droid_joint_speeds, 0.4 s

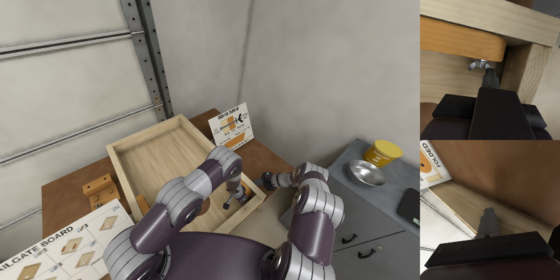R joints 25 77 26 53 -117 -58 -39, 508 -213 62, 20 74 -64, -52 -47 -71, 0. L joints -40 67 12 89 -56 -8 50, 400 -127 62, 14 -27 -95, -73 -68 8, 0. Torso joints 810. Base. Camera 22 3 926, 68 7 -73, 9 -100 0

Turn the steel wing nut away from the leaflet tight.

[0.00, 0.00, 0.00, 0.00, 0.00, 0.00, 0.00, 1.00, 0.13, -0.02, -0.46, 0.41, -0.60, 0.01, 0.48, 1.00, 0.000, 0.000, 0.000, 0.000]
